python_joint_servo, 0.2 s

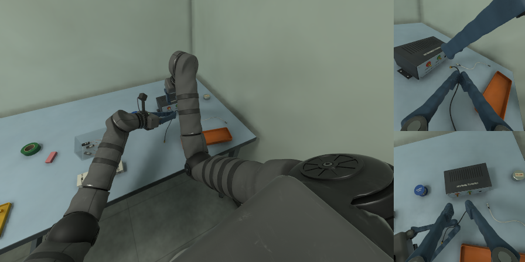R joints 43 -7 14 101 116 138 -62, 667 -298 142, 54 -3 -84, -12 -99 -4, 30. L joints 46 -10 -38 62 -132 62 -55, 627 -266 87, 21 -89 -41, -95 -29 14, 0. Camera 87 -44 577, 57 -38 -72, -56 -83 0
right.servo_j([0.745, -0.119, 0.249, 1.756, 2.027, 2.414, -1.090])
right.gripper.move(0.030)
left.servo_j([0.800, -0.180, -0.658, 1.082, -2.306, 1.078, -0.962])
left.gripper.move(0.000)

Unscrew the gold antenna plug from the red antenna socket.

right.servo_j([0.667, -0.072, 0.297, 2.004, 2.088, 2.463, -1.210])
right.gripper.move(0.038)
left.servo_j([0.828, -0.169, -0.697, 1.153, -2.342, 1.125, -0.912])
